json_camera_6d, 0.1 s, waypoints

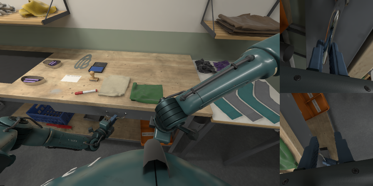R 78 150 457, 2 49 87, -23 85 -47, 30. L -158 159 730, 39 -46 80, 9 -84 -53, 12. Base. Head 6 46. Camera 1187, 0 -70 -72
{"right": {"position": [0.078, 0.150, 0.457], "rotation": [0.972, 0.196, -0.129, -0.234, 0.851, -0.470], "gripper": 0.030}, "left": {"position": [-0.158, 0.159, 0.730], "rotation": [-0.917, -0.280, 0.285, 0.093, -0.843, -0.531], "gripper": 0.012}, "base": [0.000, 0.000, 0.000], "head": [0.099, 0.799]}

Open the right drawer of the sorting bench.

{"right": {"position": [0.079, 0.150, 0.458], "rotation": [0.972, 0.193, -0.133, -0.232, 0.858, -0.458], "gripper": 0.030}, "left": {"position": [-0.158, 0.173, 0.716], "rotation": [-0.916, -0.287, 0.279, 0.103, -0.843, -0.528], "gripper": 0.000}, "base": [0.001, 0.000, 0.000], "head": [0.098, 0.798]}
